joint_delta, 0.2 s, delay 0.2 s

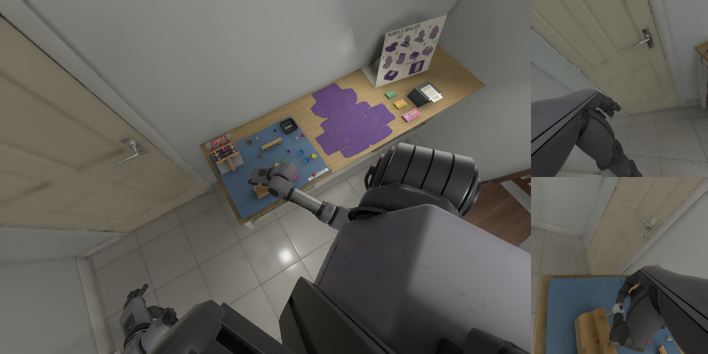R joints -22 0 106 12 -49 -20, 340 -245 961, 0 0 -100, 97 26 0, 4, tips 16 31 108, 22 57 109, 5 44 66, -12 42 59, -27 39 53. L joints -14 6 128 4 -77 4, 390 290 1127, 0 0 -100, -100 0 0, 96, tips 15 12 123, 26 -105 124, 5 -106 125, -16 -106 122, -40 -102 103. Torso joints 738. Base. Camera 187 -45 1822, 16 -27 -95, -86 -51 0

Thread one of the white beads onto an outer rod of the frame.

R502499504498495501496t501503499i500497499m500500500r500500500l500500500
